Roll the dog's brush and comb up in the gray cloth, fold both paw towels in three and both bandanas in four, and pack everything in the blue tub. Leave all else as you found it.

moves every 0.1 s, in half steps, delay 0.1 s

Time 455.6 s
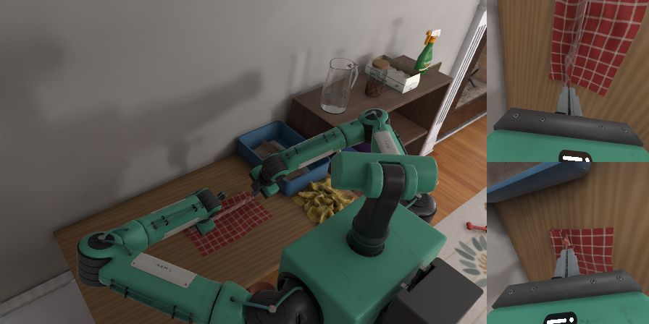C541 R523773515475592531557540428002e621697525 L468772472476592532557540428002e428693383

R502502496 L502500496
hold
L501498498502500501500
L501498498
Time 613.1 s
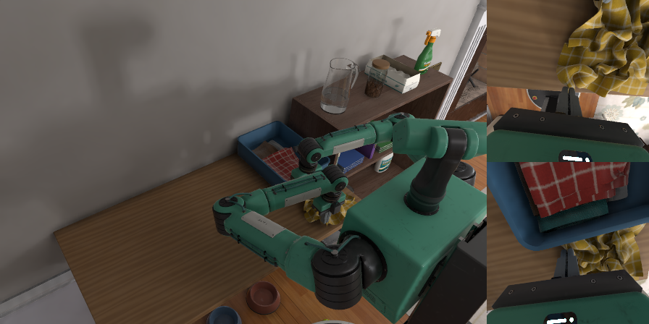C541 R571778524502600501587498549002e657717552 L585778489503600501586497550002e500728448

R507444490499526502500 L465442489498526504500
R506444492499526502500 L465444489499526502500
R508446493499526502500 L465446489499528502500
R508448493500528500500 L465446489499528502500e472456488
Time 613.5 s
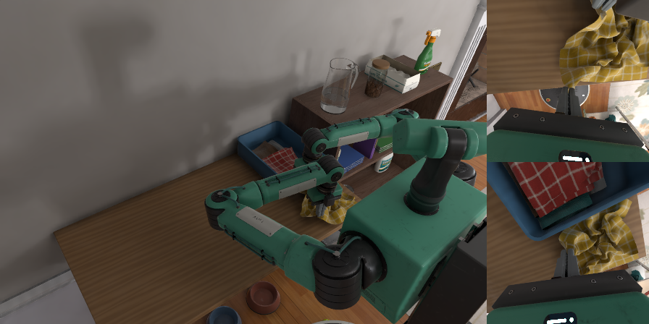C541 R572767523500600500595499532002e659713552 L578766487501600500595499532002e495720447

R507448495500530500500 L466448492499530502500
R507448495500532500500e503476504 L463450492500532500500
R507448495500534500500e503474504 L461450493500532500500
R510450494500534500500e499474502 L459450492500532500500
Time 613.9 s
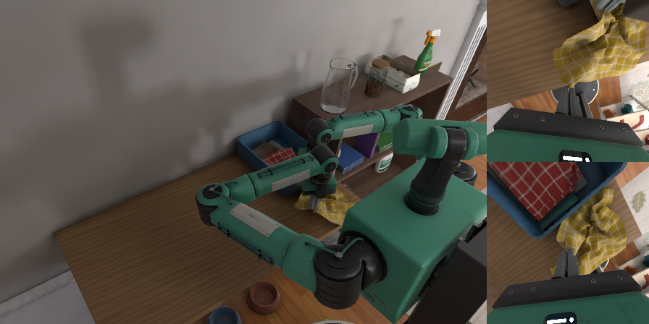C541 R574756522500600500600500510002e660708553 L570755485501600499599499510002e489711443

R509450496500532500500 L459450492500534500500
R509450496500532500500 L460450495500534500500
R511448497498534499500 L458450494502532501500
R512448495498534499500 L458450494502532501500
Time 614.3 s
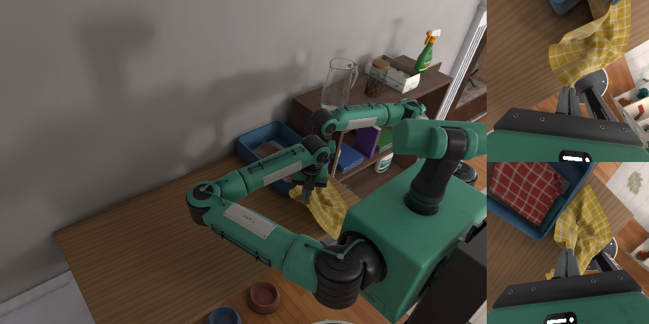C541 R575747522500600500599500488002e661703554 L562746484501600499599499489002e483705438

R510448494500532500500e502488501 L458448494500532500500e474442471
R508448493501532498500e495474502 L458446494499532502500e474436471
R508446493501532498500e497468501 L460444495499532502500e478450468
R507444495500532500500e502454501 L460446495500534500500e482466470
